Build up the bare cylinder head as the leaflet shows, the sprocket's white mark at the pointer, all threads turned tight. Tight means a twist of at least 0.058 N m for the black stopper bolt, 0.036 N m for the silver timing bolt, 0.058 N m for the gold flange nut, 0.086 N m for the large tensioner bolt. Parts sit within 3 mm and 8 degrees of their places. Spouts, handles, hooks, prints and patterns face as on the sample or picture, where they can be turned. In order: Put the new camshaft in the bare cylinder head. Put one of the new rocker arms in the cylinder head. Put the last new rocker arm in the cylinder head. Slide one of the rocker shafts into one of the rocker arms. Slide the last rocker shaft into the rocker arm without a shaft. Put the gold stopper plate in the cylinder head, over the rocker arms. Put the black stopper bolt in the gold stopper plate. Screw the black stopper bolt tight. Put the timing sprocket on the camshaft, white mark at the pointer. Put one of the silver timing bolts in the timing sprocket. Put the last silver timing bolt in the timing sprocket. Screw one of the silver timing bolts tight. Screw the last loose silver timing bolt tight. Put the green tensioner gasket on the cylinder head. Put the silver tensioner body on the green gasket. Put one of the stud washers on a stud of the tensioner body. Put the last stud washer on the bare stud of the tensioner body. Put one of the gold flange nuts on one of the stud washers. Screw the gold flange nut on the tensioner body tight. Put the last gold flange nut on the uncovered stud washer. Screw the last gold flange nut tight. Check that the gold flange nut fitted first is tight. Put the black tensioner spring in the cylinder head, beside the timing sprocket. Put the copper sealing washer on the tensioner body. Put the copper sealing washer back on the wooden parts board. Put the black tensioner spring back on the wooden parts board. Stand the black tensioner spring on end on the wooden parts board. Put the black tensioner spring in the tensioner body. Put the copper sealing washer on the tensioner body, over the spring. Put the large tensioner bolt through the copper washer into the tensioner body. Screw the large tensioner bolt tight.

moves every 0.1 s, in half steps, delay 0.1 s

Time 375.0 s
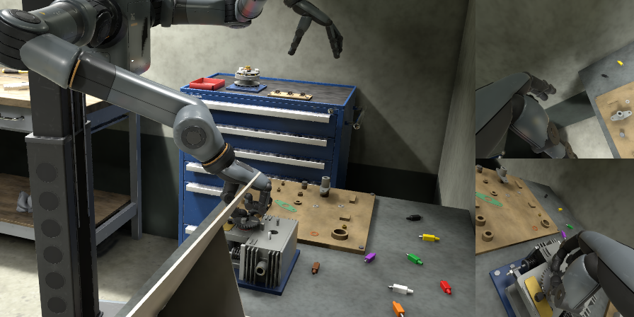C519 R513617480505600502599495516000t517535607i525556609m506544566r487541559e405535483 L555548596500600500400500509096t517513622i529394623m506393625r482393621e502529680

R496502499500570500500m500501498r500501499e457600526
R496502499500566497500
R498502499500540497500
R500502500500514500500t503514493i499487491
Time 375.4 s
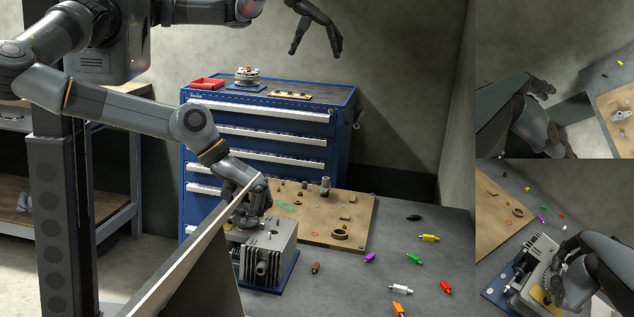C519 R512617480505600501596495471000t517536607i525556609m506545564r487542557e398552487 L555548595500600500400500509096t517513622i529394623m506393625r482393621e502529680

Rt501502499i500497499m500500501
Rt500499500i500501500
R498500499t500498500i500502500
Rt500498500i500503500
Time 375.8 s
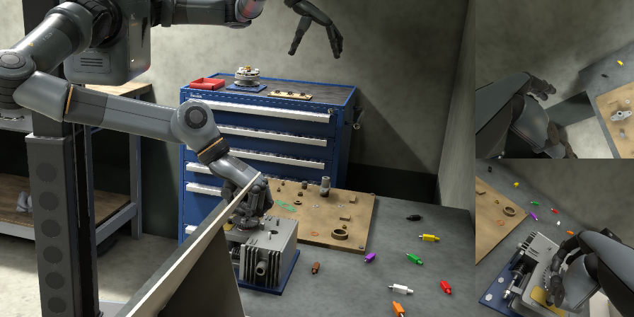C519 R512617480506600500594495465000t517535607i525556609m506545564r487542557e398554488 L555548596500600500400500509096t517513622i529394623m506393625r482393621e502529680

R502498501498496499500t500497500i500503500
R503496502498486499500t500498500
R502498501500466500500t500499500i500502500m500499503r500499503
R502500501502450501500m500499507r500499505
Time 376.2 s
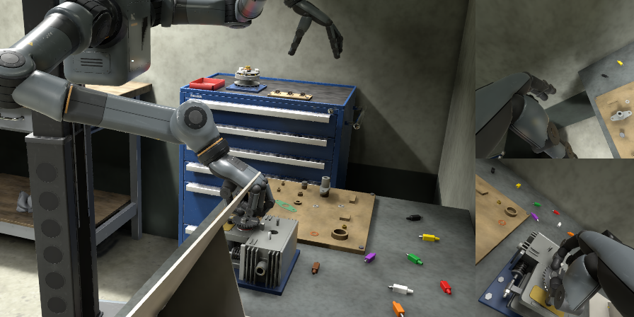C519 R512616480506600500595494469003t517532607i525560609m506545565r487542557e397553488 L555548595500600500400500509096t517513622i529394623m506393625r482393621e502529680

R502500501500444500500m500499507r500499505
R501498498500452500500m500500506r500499505
R501496498500472500500r500499505e529448491
Rm500500502
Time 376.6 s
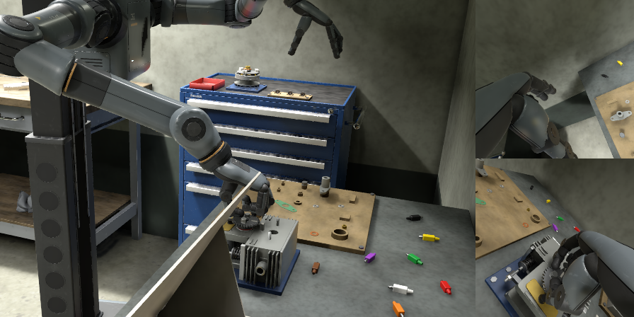C519 R513617480505600502600495506004t517532607i525561609m506543572r487541563e404536483 L555548595500600500400500509096t517513622i529394623m506393625r482393621e502529680

Rt501500500
Rm500500501
R498502499500494500500t501504500i500495499
R501502498500474500500t500505500i499494499
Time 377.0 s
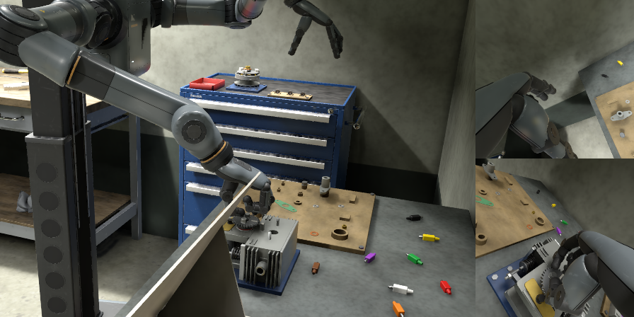C519 R513616480505600502599495510004t517532607i525561609m506543574r487540567e405533483 L555548596500600500400500509096t517513622i529394623m506393625r482393621e502529680

R502500501500454500500e509546501
R500500503500444500500t500499500i500499500e506590509
R499502504500454500500t501502498i500497498m500500499r500500499e506582512
Rt501503498m500500497r500500497
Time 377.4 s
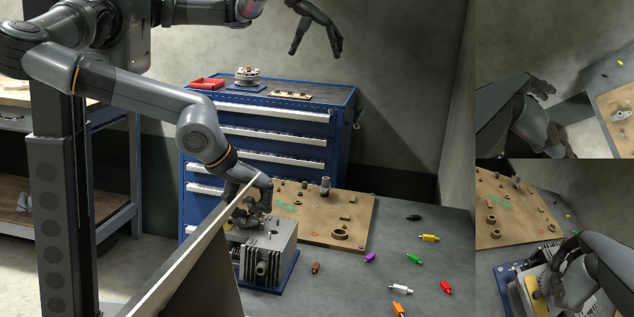C519 R513616480504600504593495538000t517535608i525557609m506543575r487540567e406543483 L555548596500600500400500509096t517513622i529394623m506393625r482393621e502529680

Ri500497498
R499500502500502500500t501505499i500495498m500500497r500500497
R500502500500518500500m500500497r500500497
R498502499500544500500t501504499i500496498m500500497r500500497
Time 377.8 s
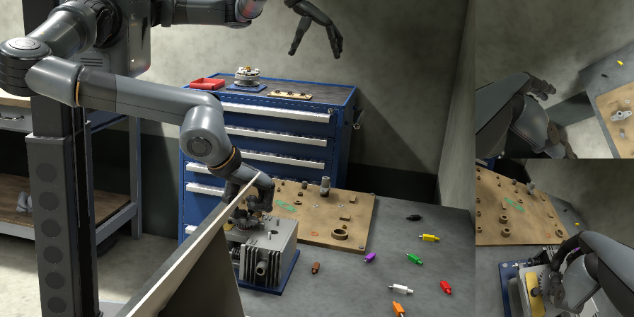C519 R513617481504600504589495546000t517535607i525556609m506544572r487540563e407547484 L555548596500600500400500509096t517513622i529394623m506393625r482393621e502529680

R496502499500560500500t501505498i500495498m500500497r500500497e468472500
R496504502502566501500t501506497i500494497m500500497r500500497e464512509
R498502503502570501500t501507497m500500497
R499502502500574500500i499493496m500500497r500501498
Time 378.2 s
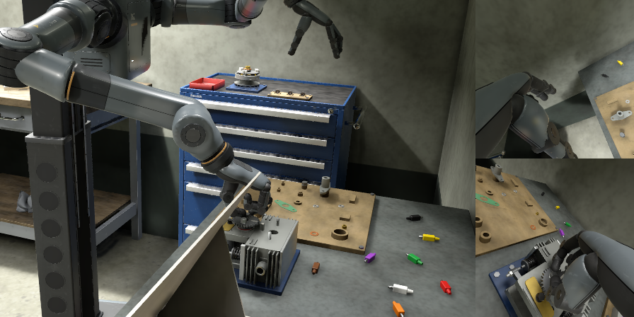C519 R513617480504600503599496509000t517535607i525556609m506544568r487540559e401544484 L555548596500600500400500509096t517513622i529394623m506393625r482393621e502529680

R499502502498582499500
R499502502498594499500m500501498r500501499
R499502502498604499500r500501499
R499502502498608499500
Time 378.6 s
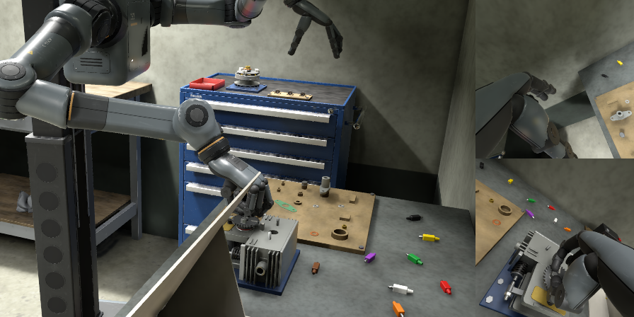C519 R512617480505600500587496451000t516535607i525556609m506544564r487541558e398562491 L555548595500600500400500509096t517513622i529394623m506393625r482393621e502529680

R497502500498608499500
R498502499498606499500
R499500502497584500500t502504499i500497499
R500500503499542502500t500501500i500501501
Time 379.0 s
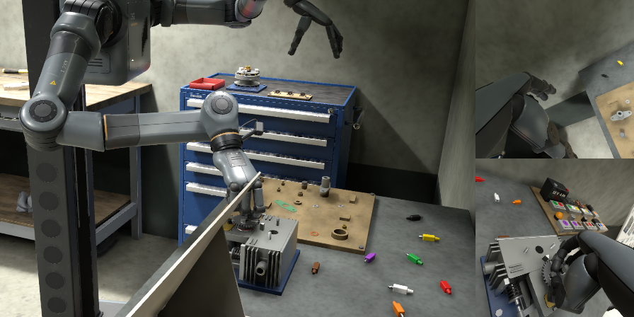C519 R511617480504600496527495404000t516535607i525555608m506545564r487542557e412580500 L555548596500600500400500509096t517513622i529394623m506393625r482393621e502529680

R502498501t500499500i500502501
R500498500500500500500t500498500i500503500e502494494
R501498498500474500500t500497500i500503500e475482483
R501500498500434500500i500503500m500500501r500500501
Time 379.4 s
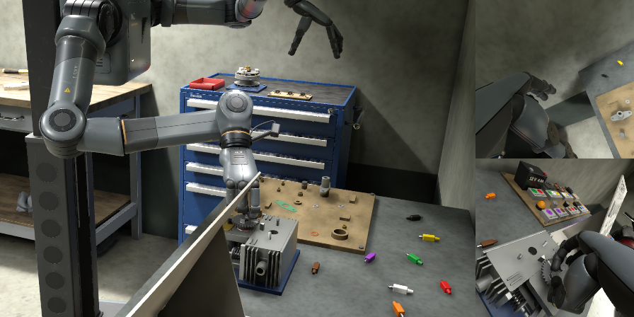C519 R511616481503600495510495401000t515534607i525557609m506545564r487542557e418582502 L555548596500600500400500509096t517513622i529394623m506393625r482393621e502529680

R501498498500404500500t501499500m500499505r500499505
R500498500500394500500m500498507r500498506e416428460
R500498500500392497500t501500500m500499507r500498506
R503498500501394498500t501500500m500500506r500499505
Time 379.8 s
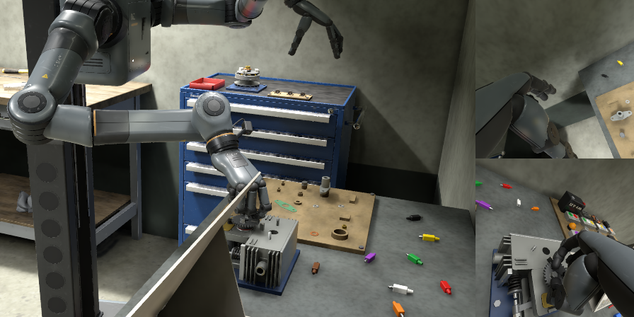C519 R512617480504600498565496424003t516532607i525560609m506543568r487541561e403572495 L555548596500600500400500509096t517513622i529394623m506393625r482393621e502529680

R504496501501402498500m500501504
R504496501501416498500
R503498500501426498500
R501496498500444497500e529422476
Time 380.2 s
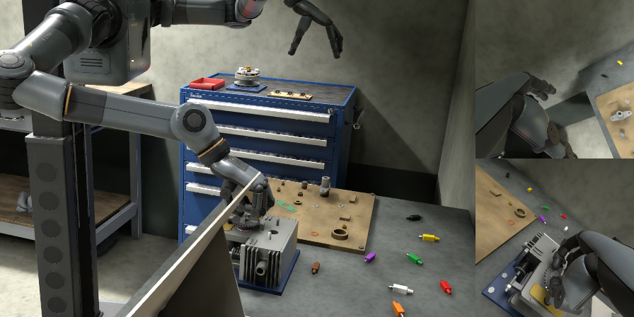C519 R512617481504600501599496485003t517532607i525560609m506544574r487540566e398552487 L555548595500600500400500509096t517513622i529394623m506393625r482393621e502529680

R501496498500472497500r500500501
hold
hold
R500498500
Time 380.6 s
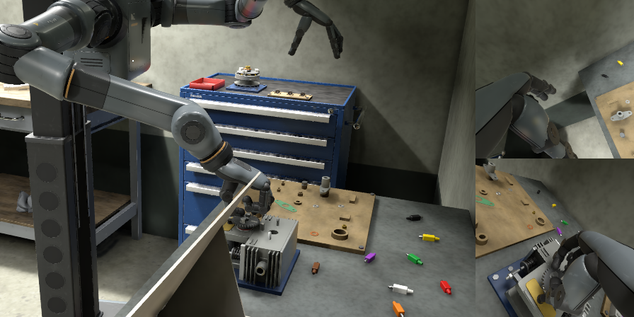C519 R513616481505600502599495511003t517532607i525560609m506544574r487540567e402542484 L555548595500600500400500509096t517513622i529394623m506393625r482393621e502529680

R501500498502512501500
R500500497502538501500
R498500499500560500500
R500500500500570500500
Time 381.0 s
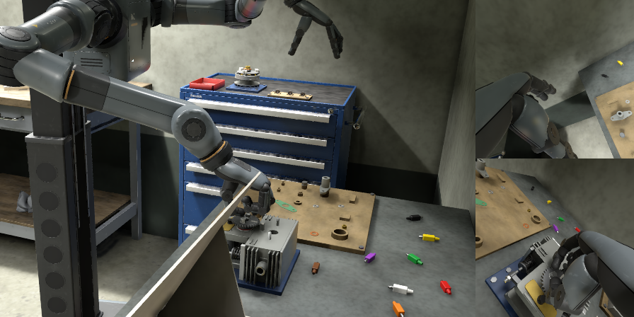C519 R513616480504600502600496498003t517532607i525560609m506544574r487540567e400544485 L555548595500600500400500509096t517513622i529394623m506393625r482393621e502529680

R500500500500566497500t500504501i499496500
R501500498500538497500i499495500
Rt500504500i499495500
Rt500499500i499495500
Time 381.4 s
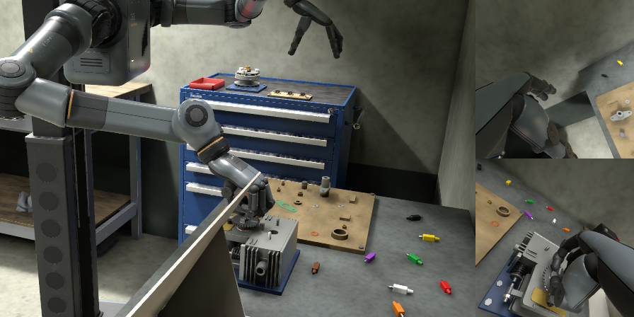C519 R512616480506600500590495457000t517535608i525557609m506544574r487540567e397559490 L555548596500600500400500509096t517513622i529394623m506393625r482393621e502529680

Rt501503498i500496498r500501499
Rm500500499r500501498
Rt501507497i500496497m500500498r500500498
R499502502500502500500i500495497m500500497r500500497
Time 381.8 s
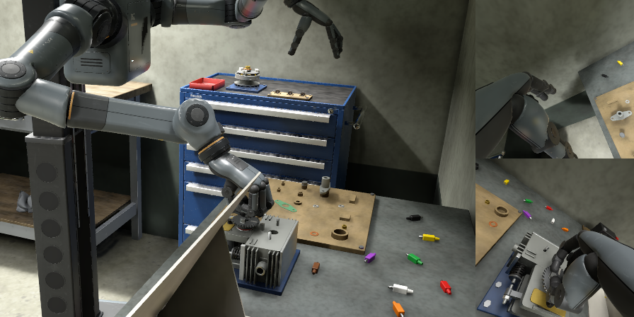C519 R513616480506600500590495457000t517534608i525555609m506544574r487541566e398559490 L555548595500600500400500509096t517513622i529394623m506393625r482393621e502529680

Rt501507497i499494496m500500497r500500497
Rt501508497m500500497r500500497
R500502500499512502500i499493496m500500497r500500497
R498502499499540502500t502509496i500492495m500500497r500501498
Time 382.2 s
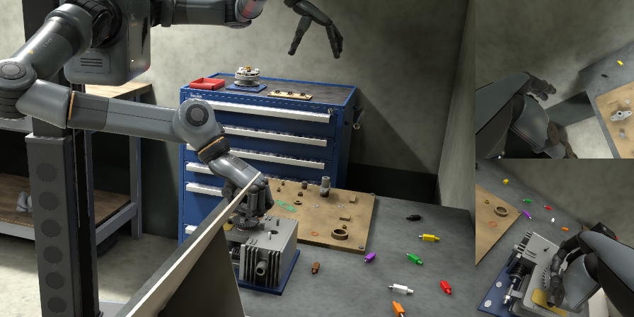C519 R513616480506600500590494456000t517535608i525556609m506544571r487541562e397559490 L555548596500600500400500509096t517513622i529394623m506393625r482393621e502529680

R496502499500566500500i499491495m500500497r500501498
R496502499500578500500t502510496
R496502499500570500500t503510495i499490494
R496502499500542500500t503511495i499489494
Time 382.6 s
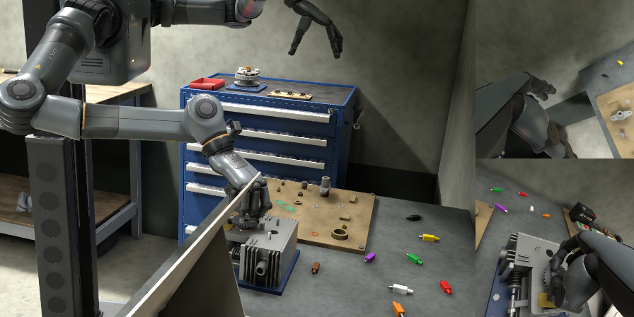C519 R512616480505600498565495424000t516535608i525556609m506544567r487541560e402570494 L555548596500600500400500509096t517513622i529394623m506393625r482393621e502529680

R496502499500516500500t503507497i500493496
R495502497t501502499i500498499e502496497 L497498498
Rt500499500i500501500
Rt500498500i500502500
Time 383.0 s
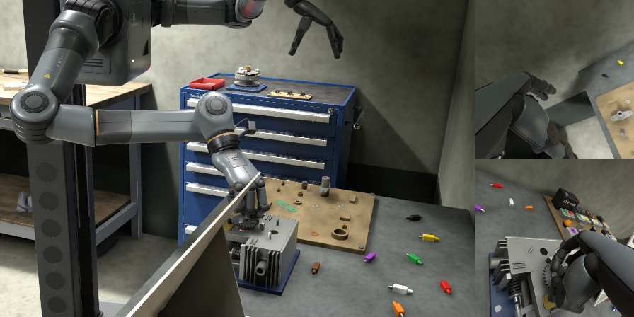C519 R512616480505600497550495414000t515535608i525556610m506544567r487541559e406573496 L555548596500600500400500509096t517513622i529394623m506393625r482393621e502529680

R498500499t500497500i500503500
R502498501500496500500t500497500i500503500
R503496502500484500500 L500500503
R504496501500452500500t501499500i500502500m500500503r500499502
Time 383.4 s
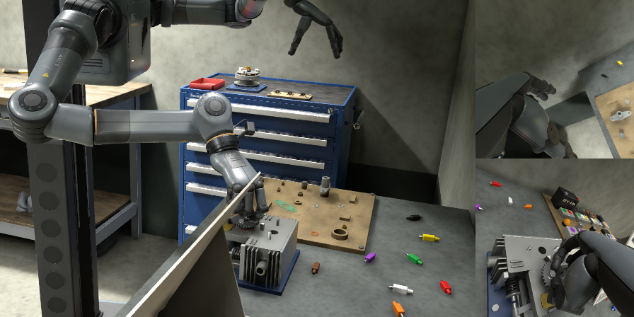C519 R511616480505600497551495414002t515533608i525559610m506544567r487541559e405573495 L555548595500600500400500509096t517513622i529394623m506393625r482393621e503529680

R503498500500422500500m500500505r500499504
R502498501500408500500t502500500i500500499m500500506r500499505e459422468
R502498501500408500500m500500505r500500504
R503498500501418498500r500500503
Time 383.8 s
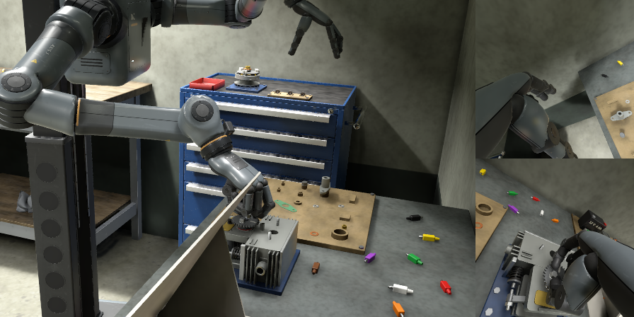C519 R512616480505600499585496448004t516532608i525561609m506544571r487540563e398562491 L555548596500600500400500509096t517513622i529394623m506393625r482393621e502529680

R503498500501424498500r500500502
R504496501501446498500
R503496500500476497500e515456489 L500500500
R500498500
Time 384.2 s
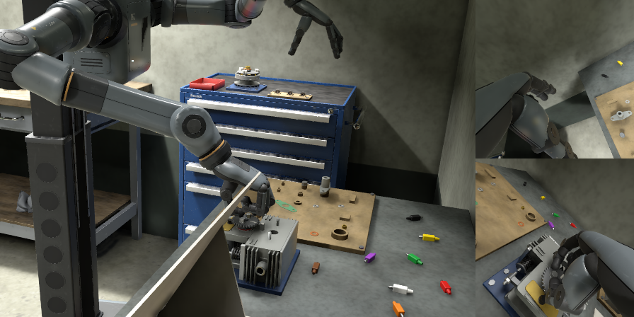C519 R513616480505600502600496498004t517532608i525560609m506544574r487540566e401543484 L555548596500600500400500509096t517513622i529394623m506393625r482393621e502529680

hold
hold
R500502500502486501500
R501502498502464501500e525476493
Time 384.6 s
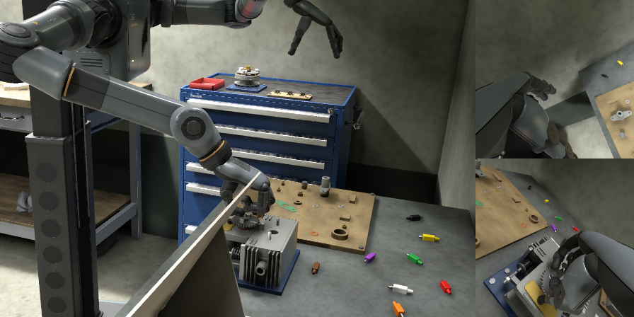C519 R513616480505600502600495501004t517532608i525560609m506544574r487540566e401541484 L555548595500600500400500509096t517513622i529394623m506393625r482393621e502529680

R502500497500464500500t500505500i499495500
R502500501500480500500
Ri500495500
Rt500499500i500499500
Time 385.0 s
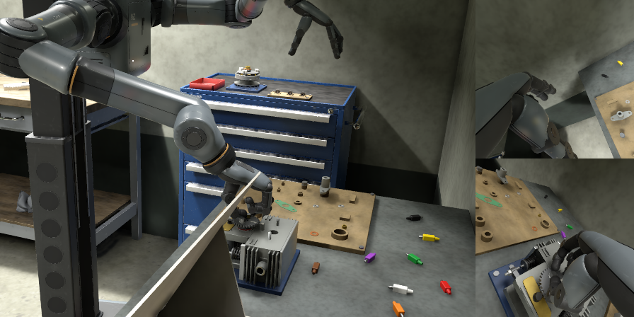C519 R513617480504600504598495521000t517535608i525557609m506544574r487540566e405539483 L555548595500600500400500509096t517513622i529394623m506393625r482393621e502529680

Rt501508496i499492495m500500499r500500499
Rt503516491i499485489m500500497r500500497
Rt504521487i498480485
Rm500500497r500500497
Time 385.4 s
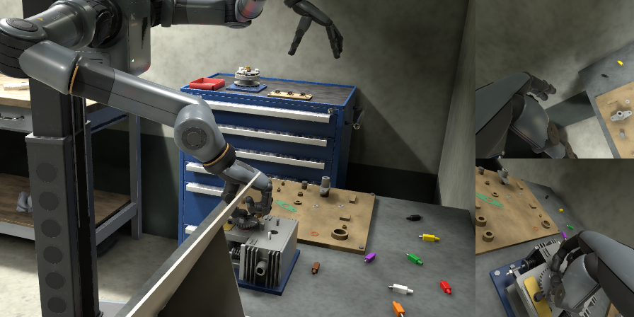C519 R513616480504600504598495521000t517536607i525557609m506544573r487540565e405539483 L555548596500600500400500509096t517513622i529394623m506393625r482393621e502529680

Rt504521487i498479484m500500497r500500497
Rm500500497r500500497
R500502500500502500500m500500497r500500497
hold
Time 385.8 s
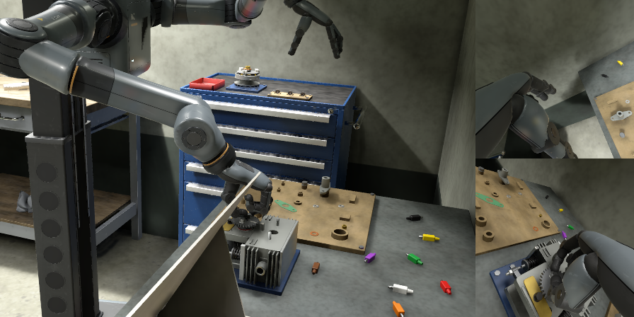C519 R513616480504600504598495521000t516536607i525557609m506544569r487540561e405539483 L555548596500600500400500509096t517513622i529394623m506393625r482393621e502529680

R498502499500518500500m500500497r500501497e489502502
R497502498500542500500e473522508
R496502499500560500500m500500497
R496504499500572500500t506521487m500501498r500501499
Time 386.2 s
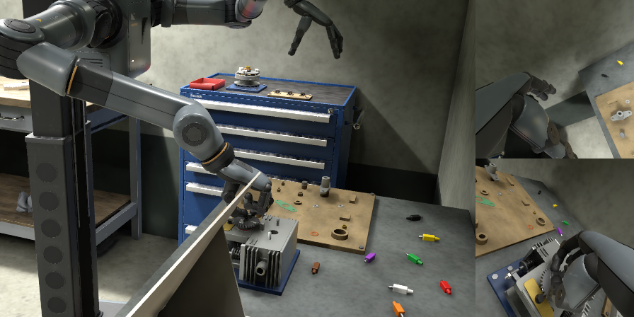C519 R513616480504600503600496507000t515536607i525557609m506544566r487541558e403540484 L555548596500600500400500509096t517513622i529394623m506393625r482393621e502529680

R494502498498574499500
R495502497498552499500
R495502494500522500500t507516491i499483488 L500500497
R495502494500506500500t503505498i499494497
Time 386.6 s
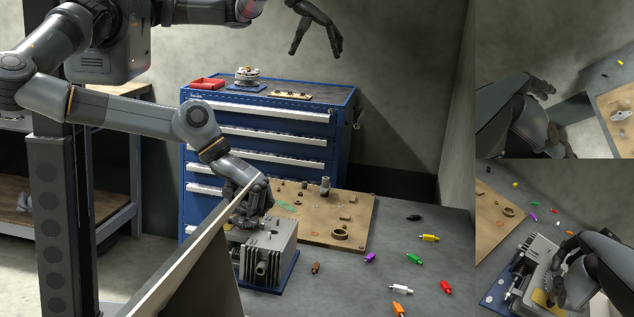C519 R513616480506600500592495462000t512537607i525556609m506545564r487542557e398556489 L555548596500600500400500509096t517513622i529394623m506393625r482393621e502529680

R495502494500504500500t501499500i500501500
R495502494500502500500t501498500
Rt500497500i500502500
R500498497500496500500t500496500i500502500
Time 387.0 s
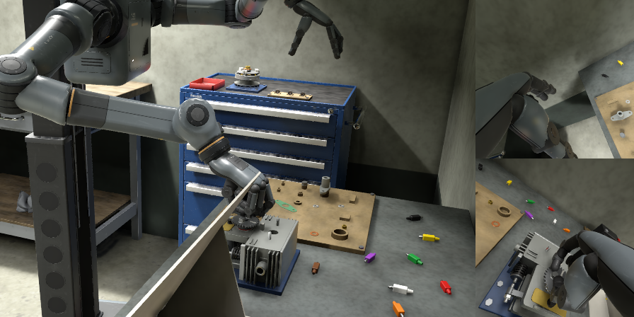C519 R512616480506600500591495459000t513536607i525558610m506545564r487542557e397557489 L555548596500600500400500509096t517513622i529394623m506393625r482393621e502529680

R502498501500490500500i500502499 L499498502
R503498502500462500500i500502499
R503498502500440500500 L500500503
R503498500500454500500m500500501r500500501
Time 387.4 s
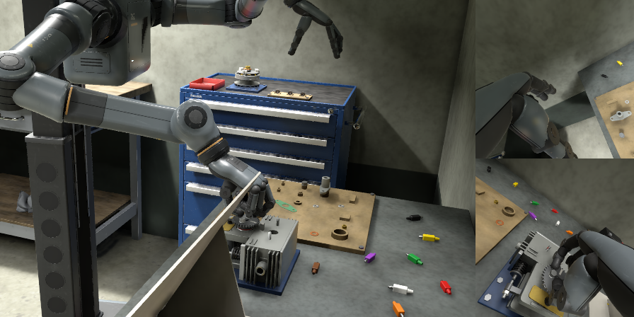C519 R512616480505600501595495470003t513533607i525561609m506545564r487542557e398553487 L555548595500600500400500509096t517513622i529394623m506393625r482393621e503529680

R503498500t502500500i500499500m500499505r500499505
Rt503500500i500499500m500498507r500498506
Rt503500501m500499507r500498506
R497498500t502500501m500500506r500499505
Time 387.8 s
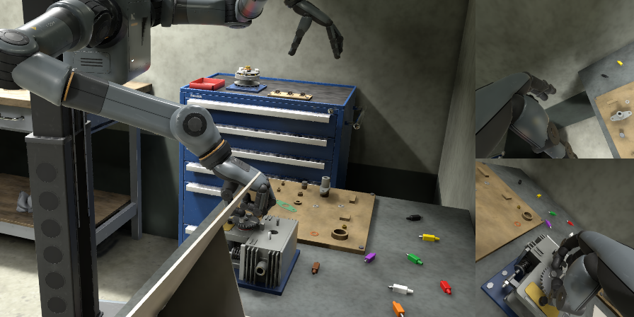C519 R513616480505600502599495490003t514532607i525561609m506543568r487541561e400544485 L555548595500600500400500509096t517513622i529394623m506393625r482393621e502529680

Rt502500500
R500502500500486500500t501500500
R503504500500464500500
R506502499498462499500t500505500i499495500m500500501r500500501
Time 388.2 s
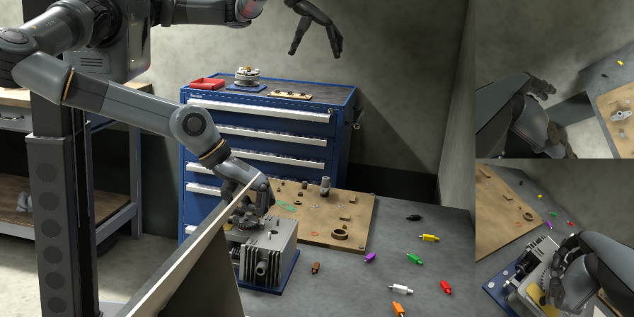C519 R513616480505600502600495494003t517532608i525561609m506543574r487540566e401543484 L555548596500600500400500509096t517513622i529394623m506393625r482393621e502529680

hold
R499500502500494500500i499495500
Rt501499500i500499500
Rt501503498i500496497m500500499r500501499
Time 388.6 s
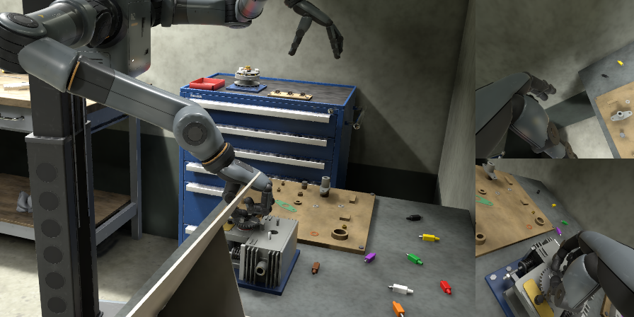C519 R513617480505600502599495512000t517535608i525557609m506543575r487540567e405537483 L555548596500600500400500509096t517513622i529394623m506393625r482393621e502529680

Rt501504497m500500498r500501498
Rt501506497i500494497m500500497r500500497
R500500500500502500500m500500497r500500497
Rt501507497i499493496
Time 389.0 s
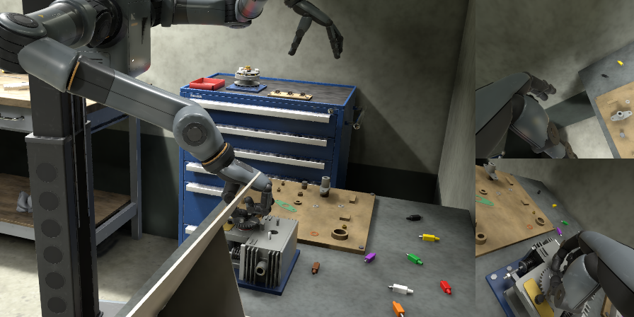C519 R513617480505600503599495512000t517535607i525556609m506543573r487541565e405537483 L555548596500600500400500509096t517513622i529394623m506393625r482393621e502529680

R500500500500502500500m500500498
R500502500500516500500t501508497i499492496r500500499
R497502500500536500500
R494502501500552500500t501509496i499491495m500500499r500501499
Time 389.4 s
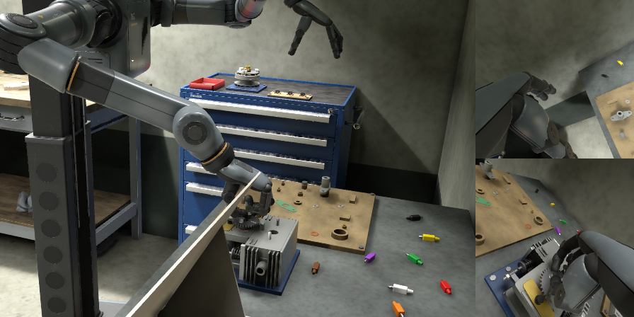C519 R514617480505600502600495506000t517535607i525556609m506544570r487541563e404537483 L555548596500600500400500509096t517513622i529394623m506393625r482393621e502529680

R494502501500566500500t502510495i499490494
R496502499500576500500
R496502499501560498500t504511495i499489493m500500499r500500499
R497502500500530500500t505510496i499490494
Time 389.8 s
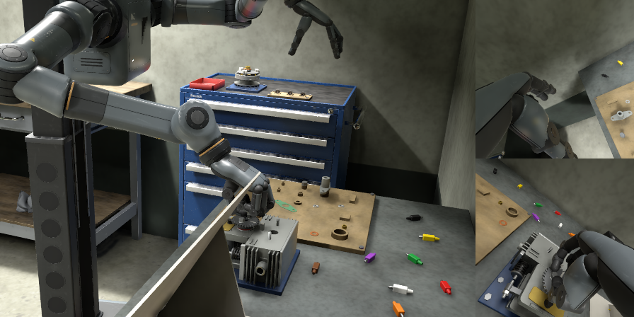C519 R513617480505600500592495462000t514536607i525556609m506544569r487541562e398554488 L555548596500600500400500509096t517513622i529394623m506393625r482393621e502529680

Rt502504498i499495497
R498502499500502500500t500499500i500501500m500500501r500500501
R498500499t500498500r500500501
Rt500497500i500502500
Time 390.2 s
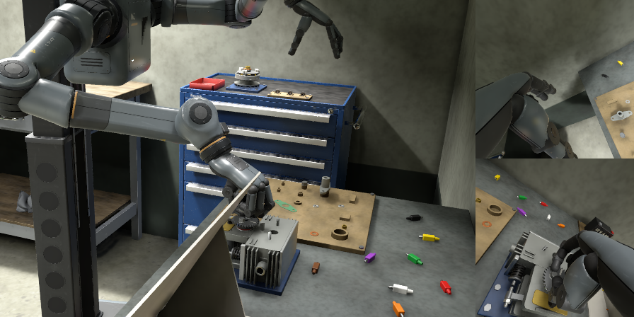C519 R513617480505600500586495450000t514536607i525556609m506544569r487541561e399559489 L555548596500600500400500509096t517513622i529394623m506393625r482393621e502529680

R500498500500498500500t500497500i500502500
R502496501498494499500i500502500
R503496502498468499500i500502500
R503500502500434500500t501500500m500500501r500500501
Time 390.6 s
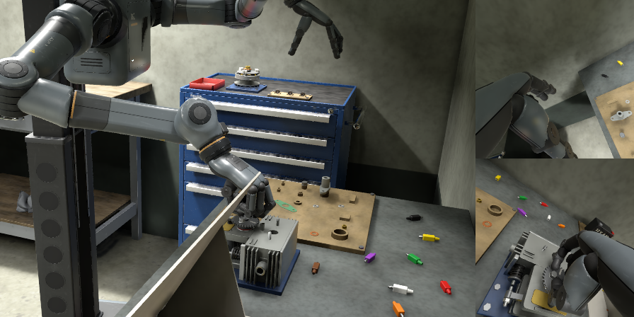C519 R513616480506600499587495451002t514533607i525559609m506544570r487541562e398558489 L555548595500600500400500509096t517513622i529394623m506393625r482393621e502529680

R501500498500438500500t502500501m500500503r500499503
R502496497501468498500m500500504r500499504
Rt502500500 L500500500
Rm500500502r500500502
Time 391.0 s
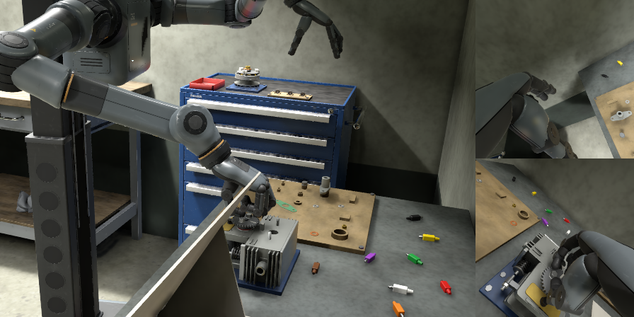C519 R513616480506600501599495486003t516532608i525561609m506543573r487540565e400545485 L555548595500600500400500509096t517513622i529394623m506393625r482393621e502529680

R499498502500500500500
R499496502
R500492500
R498492499500496500500t501494500i501506500
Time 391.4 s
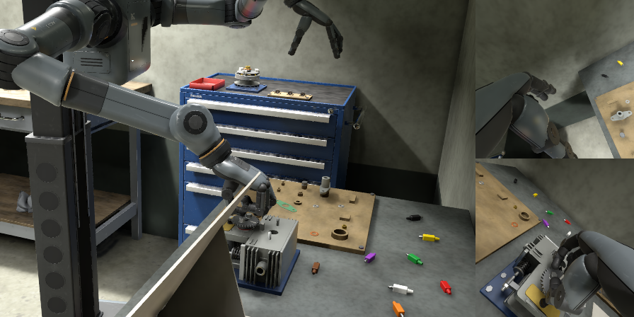C519 R513616480506600502599495486003t517532607i525561609m506543574r487540566e400544485 L555548596500600500400500509096t517513622i529394623m506393625r482393621e502529680

R498490499499490502500t500488501i501511500
R500490497499482502500t500485501i501516500
R500492497499478502500t500485506i501517507
R500496497499476502500t500487507
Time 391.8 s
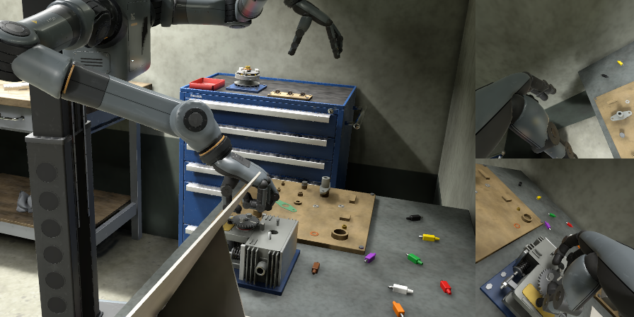C519 R513614480505600502600495494019t517522608i526572609m506543574r487540567e401539484 L555548595500600500400500509096t517513622i529394623m506393625r482393621e502529680

R498498496499476502500t500492505
R498498496499476502500
R498498496499476502500
R500496497498476503500
